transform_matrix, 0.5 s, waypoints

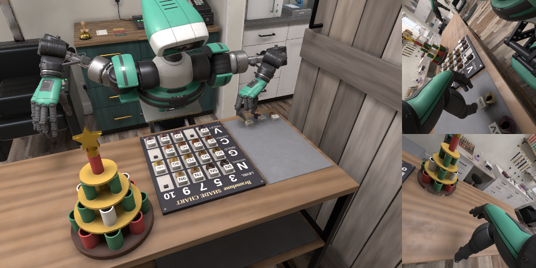R 367 -436 1024, 1 -1 -100, 92 -38 1, 96, tips 15 -12 123, 21 106 124, 4 106 125, -13 107 122, -28 104 102. L 381 219 925, 18 1 -98, -10 99 -1, 37, tips 15 -21 124, 24 -73 125, 6 -73 125, -10 -40 66, -21 -39 59. Base. Camera 1183 -271 1503, -75 28 -60, 35 94 0
right matrix: 0.382 0.924 0.009 0.367 0.924 -0.382 -0.005 -0.436 -0.001 0.010 -1.000 1.024; gripper: 0.096; thumb: 0.015 -0.012 0.123; index: 0.021 0.106 0.124; middle: 0.004 0.106 0.125; ring: -0.013 0.107 0.122; little: -0.028 0.104 0.102
left matrix: -0.979 -0.100 0.178 0.381 -0.100 0.995 0.009 0.219 -0.178 -0.009 -0.984 0.925; gripper: 0.037; thumb: 0.015 -0.021 0.124; index: 0.024 -0.073 0.125; middle: 0.006 -0.073 0.125; ring: -0.010 -0.040 0.066; little: -0.021 -0.039 0.059
base: 0.000 0.000 0.000

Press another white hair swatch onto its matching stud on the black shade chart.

right matrix: 0.383 0.924 0.005 0.368 0.924 -0.383 -0.005 -0.435 -0.002 0.007 -1.000 1.024
left matrix: -0.980 -0.100 0.173 0.380 -0.098 0.995 0.016 0.234 -0.174 -0.001 -0.985 0.917
